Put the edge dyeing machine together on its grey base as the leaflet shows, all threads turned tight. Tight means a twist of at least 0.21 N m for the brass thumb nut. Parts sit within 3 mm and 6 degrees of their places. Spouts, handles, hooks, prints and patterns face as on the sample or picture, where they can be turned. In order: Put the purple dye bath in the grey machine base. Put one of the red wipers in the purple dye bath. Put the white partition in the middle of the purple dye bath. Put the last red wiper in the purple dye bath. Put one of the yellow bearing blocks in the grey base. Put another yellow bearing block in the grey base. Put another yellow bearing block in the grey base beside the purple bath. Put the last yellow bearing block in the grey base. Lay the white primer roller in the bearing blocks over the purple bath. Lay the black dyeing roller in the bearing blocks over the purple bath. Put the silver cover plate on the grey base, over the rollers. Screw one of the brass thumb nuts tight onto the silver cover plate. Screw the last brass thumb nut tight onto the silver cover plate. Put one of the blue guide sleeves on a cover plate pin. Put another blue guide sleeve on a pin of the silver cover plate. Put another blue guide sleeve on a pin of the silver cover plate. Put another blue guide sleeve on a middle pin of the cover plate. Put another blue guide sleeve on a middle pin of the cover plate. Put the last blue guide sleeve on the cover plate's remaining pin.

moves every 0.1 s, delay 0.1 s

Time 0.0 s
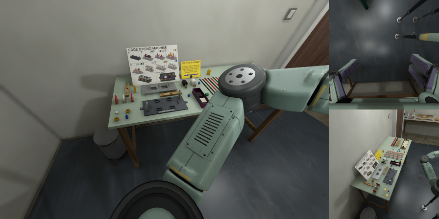C544 R604578248500600500401500485120e548543314

hold
B501499501
B503495504
B507490508
B511484512
B514479516
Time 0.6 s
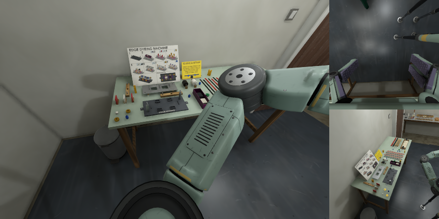C544 R604578248500600500401500485120e548543314

B517475520
B520471524
B523468526
B526464529
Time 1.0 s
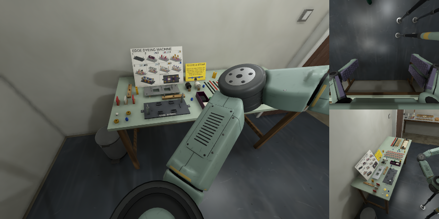C544 R604578248500600500401500485120e548543314

B527463530
B528460533
B529459534
B531457535
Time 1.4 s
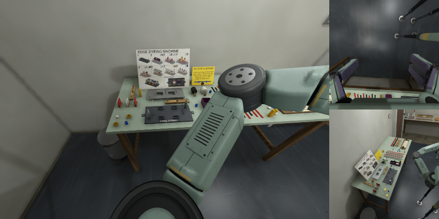C544 R604578248500600500401500485120e548543314

B530458534
B530458535
B529460533
B529460532
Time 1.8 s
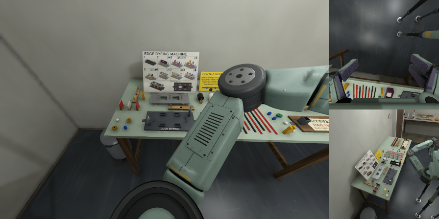C544 R604578248500600500401500485120e548543314

B527463530
B524466528
B521469525
B519472522
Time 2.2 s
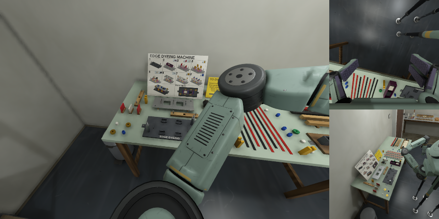C544 R604578248500600500401500485120e548543314

B516477519
B514481516
B510486512
B507490508
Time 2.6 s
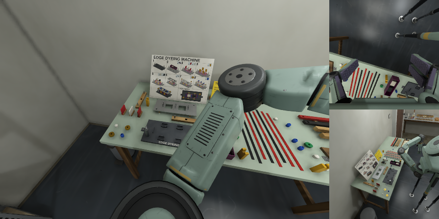C544 R604578248500600500401500485120e548543314

hold
hold
hold
hold
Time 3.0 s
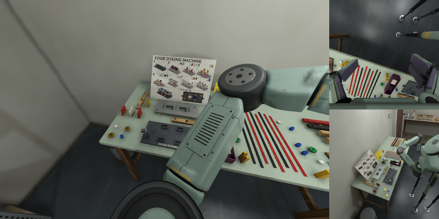C544 R604578248500600500401500485120e548543314

hold
R498497507500493500460
R495494515500484500460
R491501526500475500460
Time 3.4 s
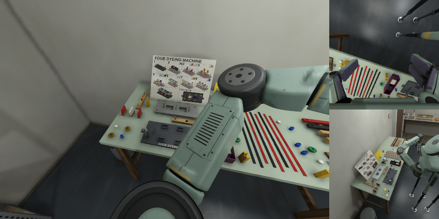C544 R604577249500600500402500481120e547543314

R488510536500467500462
R486516540500464500500
R486518540500463500500
R487519539500463500500
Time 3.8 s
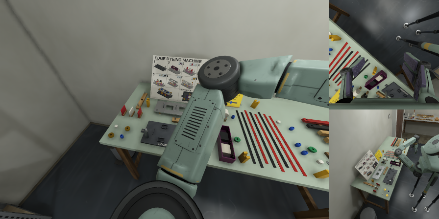C544 R599580263500600500420500440091e534541322

R487519539500463500500
R486518540500463500500e465503512
R486519541500462501500e471516515
R487519541500462500500e472518514
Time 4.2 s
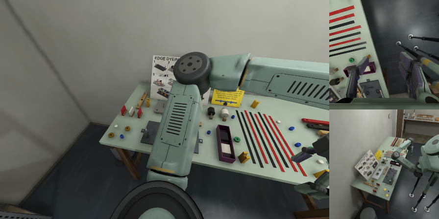C544 R594588280500600500463500407077e518541328

R487519540500463500500e470509509
R486519539501463500500e469501505
R486519540501462500500
R487519541500462500500
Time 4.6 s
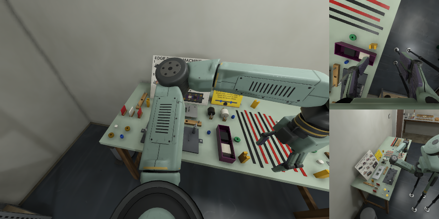C544 R588597297500600500519500402077e505546333

R487519541500462500500e476511504
R486519540500462500500e478519506
R486520539500463500500e479515504
R487522539500463500500e481507501
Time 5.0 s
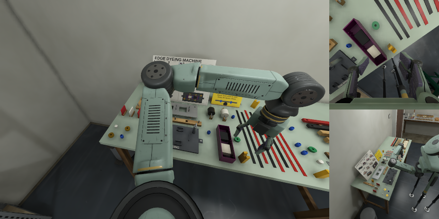C544 R582605315500600500569499427077e494550334

R489524534501465500500e485504500
R492522522501474500500
R495520513500482500500
R498512505500491500500
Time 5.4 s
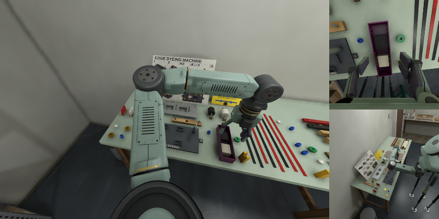C544 R577615329500600500595500468077e487553335

hold
hold
hold
R501507500
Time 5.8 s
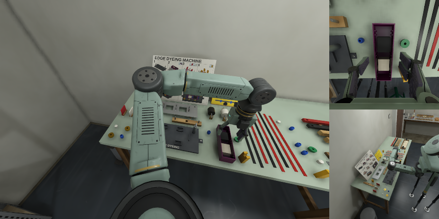C544 R577618330500600500597500476078e486554335

R501515500501500501500
R501518500
R500516500500500500500
R500516500
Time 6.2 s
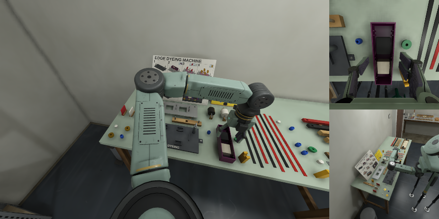C544 R577623330499600501597501476077e488556336

R500514500
R500509500
hold
hold
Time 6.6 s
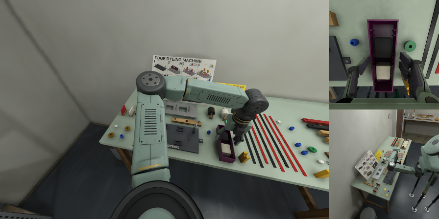C544 R577628330500600500597501476078e488558336

R500499500500500500473
hold
hold
hold
